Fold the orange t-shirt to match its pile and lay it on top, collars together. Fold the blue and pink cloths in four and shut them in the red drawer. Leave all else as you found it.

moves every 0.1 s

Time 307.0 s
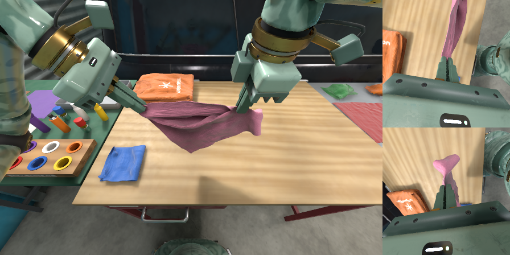C549 R528551307500598518499518402003e599507287 L472551308551584516499519402003e396558292 E500549

R501519495498500500500 L499519494497499501500
R501519497497500500500 L499519496497499501500
R501519500497500499500 L498519500497499501500
R501519504498500499500 L499519503497500501500
R501517508498500499500 L499517507497500501500
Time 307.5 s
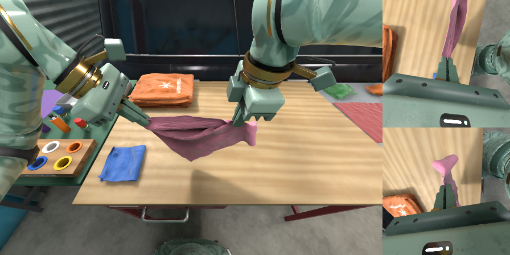C549 R528560307500599515499515401003e600513289 L472561307551585512499514401003e396566289 E500549

R501516512497499500500 L499516511498499501500
R501515515 L499515515498499501500e508515498
R501515517498500499500 L499515517497499501500
R501515517498500499500 L499514517
R501515518498500499500 L498514517498500501500
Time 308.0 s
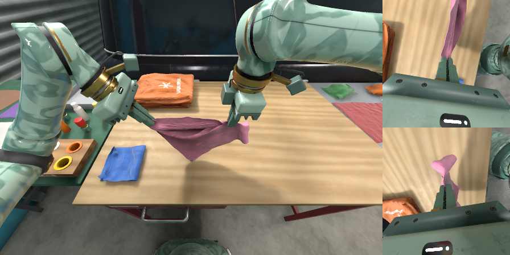C549 R528569314500600510499510400003e598521293 L473569315551586508499510401003e399573287 E500549

R501514517498500500500 L498514517498500501500
R501514517498500500500 L499514517498499501500
R501514517 L499514517498499501500
R502514517499500499500e495516506 L499514516498499501500
R502515516498500499500 L499514516498499501500
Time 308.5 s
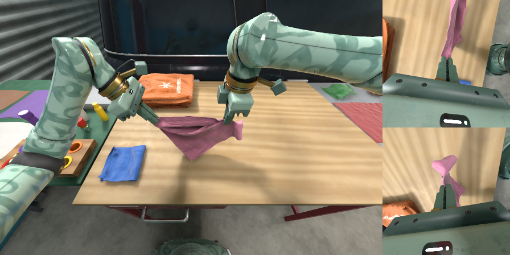C549 R528576323499600506499506400003e596528295 L473576324551586505499506400003e404578287 E500549

R501515517 L499514516
R501514517499499499500 L498514516499499501500
R501514516499499499500 L498514516498499500500
R502514516499500500500 L499514516e514508501
R502514517499500500500 L499514516499500501500e515507501
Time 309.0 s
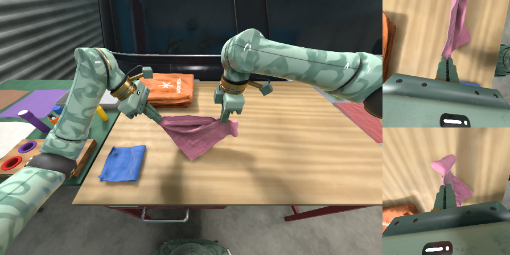C549 R528583332499600503499503400003e593534298 L473583332551586502499503400003e410582287 E500549

R502514517499500499500 L499514516
R501514516499500499500 L498514516499499501500
R501515516499500499500 L498514517
R502515517 L498513517499499501500
R502514517499500499500 L499514516
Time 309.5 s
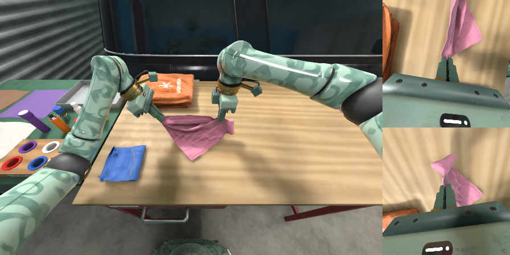C549 R528591340500600501499501400003e589540300 L473591341551586500498501400003e417585288 E500549

R501513515 L499513515499499501500
R502509510 L498508510
hold
R502500500500499500500
hold
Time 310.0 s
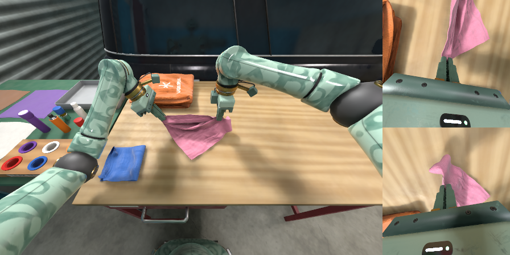C549 R528594345500600500499500400003e586542301 L473594345551586499499500400003e421586289 E500549

hold
R501502500500500499517
R501502500500500499533
R500499499
R500496499 L500499500500500501500
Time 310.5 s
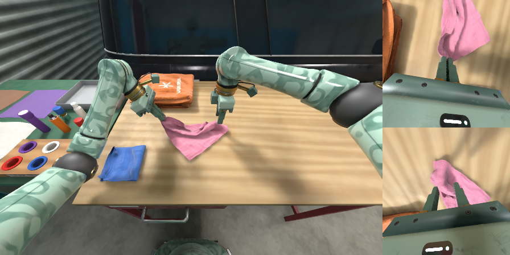C549 R528594345500600500499500400036e586542301 L472594345551586500499500400003e420586289 E500549

R499491497500504500500
R498487494500508500500
R498485493500509500500
R497485493500510500503
R495487489500512500500
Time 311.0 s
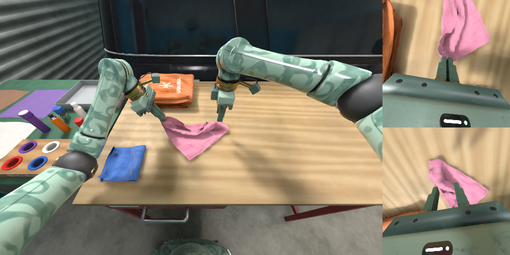C549 R527588342500600500486500401037e587537301 L472594345550587500499500400003e420585289 E500549

R492490484500514500500
R491491482500516500500
R491491481500516500500
R491492481500516500500
R490492481499516500500
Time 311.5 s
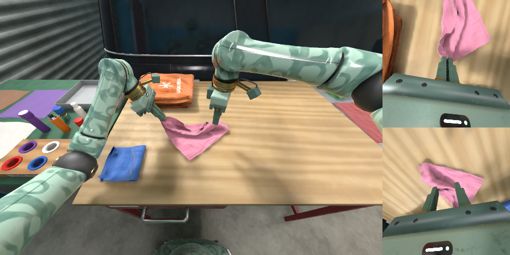C549 R523584334500600501460501408039e587530300 L472594345550587500499500400003e420585289 E500549

R488496479499516500500
R485501476500517500500
R484503474500517500500
R484503473500517500500
R484503474500517500500
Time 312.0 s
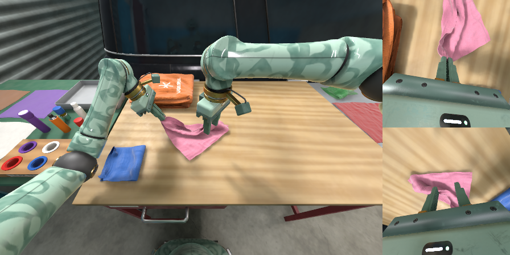C549 R516584323500600501436501423039e584524300 L472594345550587500499500400003e420585289 E500549

R485503475500516500500
R491502484499511500500
hold
hold
hold
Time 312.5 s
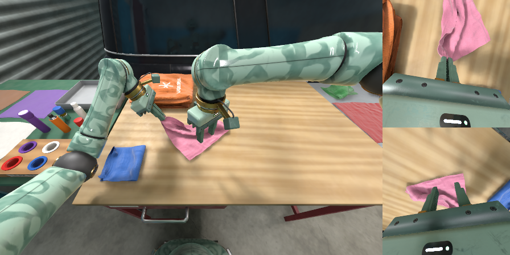C549 R511585315501600500423500437039e582522300 L472594345550587500499500400003e420585289 E500549

R492508498501499500497
R484517496502498499500
R481522495502497498500 L500500499
R481521495502497498500
R482523494e481516506
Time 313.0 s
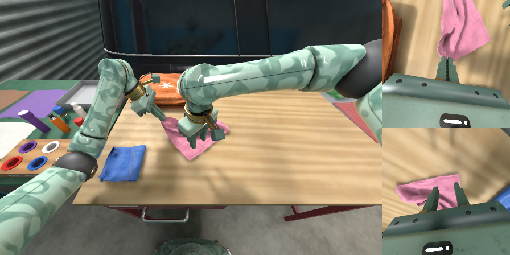C549 R504593313503600502425504434036e574526303 L472594345550587500499500400003e420586289 E500549

R484525495501498499500e480520506
R486530496501498499500
R489531496
R494520497
hold
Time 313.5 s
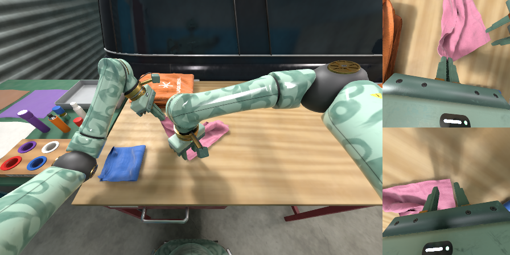C549 R497607311504600503426505432036e566535305 L472594345550587500499500400003e420585289 E500549

hold
hold
R499506501
R499513501
R500514500
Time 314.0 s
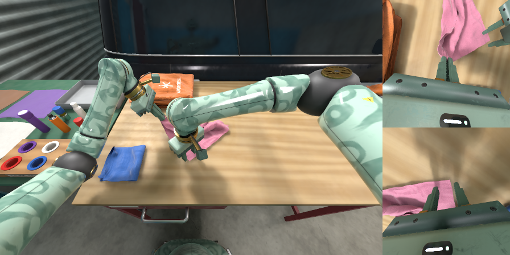C549 R497611312504600503427505432036e565537305 L472594345550587500499500400003e420585289 E500549

R500511500
R500507499
R500504499
R500502499
R500502500500500500494
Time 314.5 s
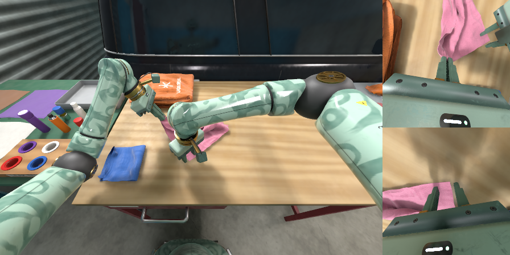C549 R497613312504600504426505432035e565540306 L472594345550587500499500400003e420585289 E500549

R501502500
R502502501500500499495
R503502502
R504502503501500500494
R504502503
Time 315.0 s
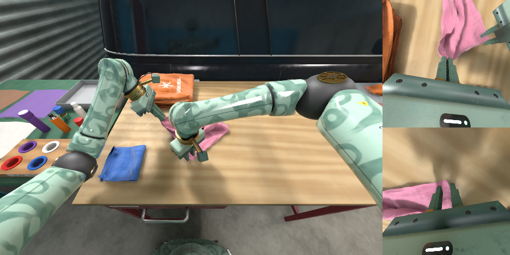C549 R498613312503600504427505432019e566540306 L472594345550587500499500400003e420585289 E500549

R504502503500500499495
R504502503500500499500
R504502502500500500493
R505502503500500500493
R505502503
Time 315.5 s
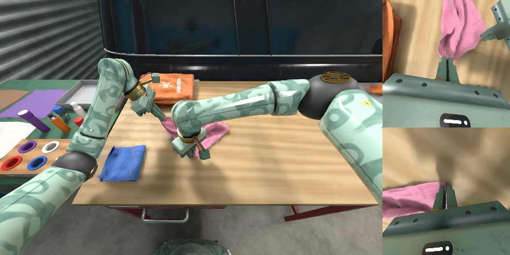C549 R499613314504600504427505432005e567540305 L472594345550587500499500400003e420585289 E500549

hold
R502502501
hold
R501501500
R501494500
R501486501500500500495
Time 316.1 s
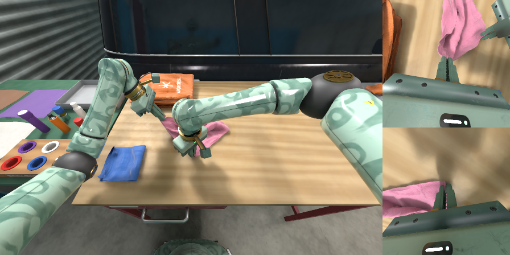C549 R500611314504600503427505432004e568539305 L472594345550587500499500400003e420585289 E500549

R501477502
R502474502
R501482501
R501493500
hold
hold
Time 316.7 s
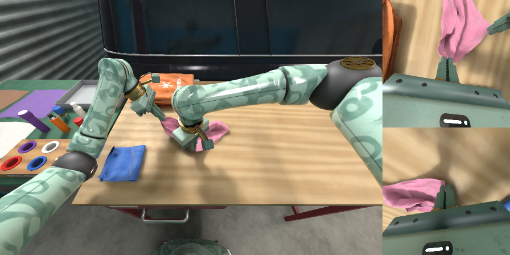C549 R501603315504600503427505432002e569533305 L472594345550587500499500400003e420585289 E500549

hold
hold
R502494502500498500500 L500496499497494502500
R505489503500497500500 L501492498494487504500
R507486504500496501500 L501490497493485505500
R507487503500496501500 L501490497493485506500e494487506
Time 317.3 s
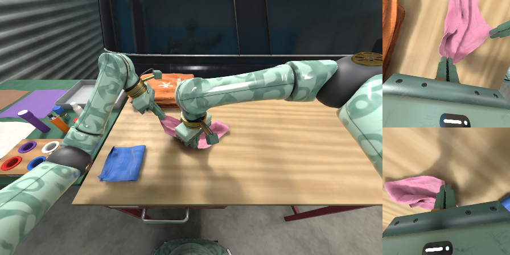C549 R503599317503600504430504429002e571532304 L473591344545589501516493402003e418582291 E500549

R506487504500496501500 L500490498493485506500
R506487504500495501500 L501490498493484505500
R506486504500495501500 L500491498494484505500
R507486504500496501500 L501491498494485505500
R507487503500496500500 L501490497493485505500
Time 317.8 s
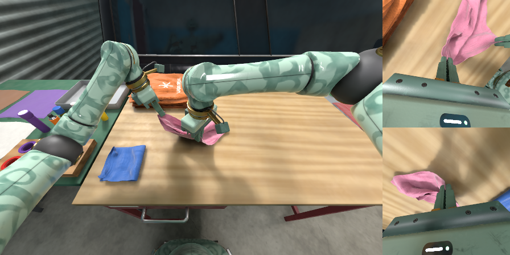C549 R506592319501600504435503424002e576529303 L473587344535594501544485412003e414574295 E500549

R507487503500495500500 L501490497493485505500
R506487503500495500500 L500491496494484505500
R506488502500495500500 L500491496496484504500
R507489502500495500500 L501490495497484504500
R507489501500495500500 L501491495497484504500
